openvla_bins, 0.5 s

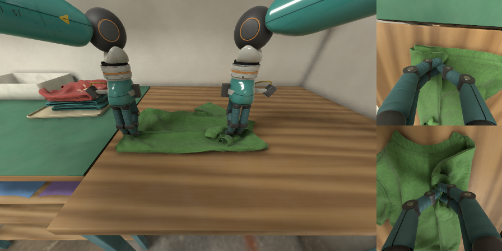R 129 10 375, 0 84 54, 1 54 -84, 0, tips 0 -5 146, 12 5 147, -12 6 147. L -162 13 374, 0 85 53, -1 -53 85, 0, tips 0 3 146, 12 -3 146, -12 -7 147. Base. Head 0 36. Camera 259, 0 -81 -58

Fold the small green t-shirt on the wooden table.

128 124 132 128 128 128 73 128 101 135 128 151 132 128 151 133 128 124 132 128 128 128 73 128 156 135 128 106 132 128 105 132 128 128 128 128 128
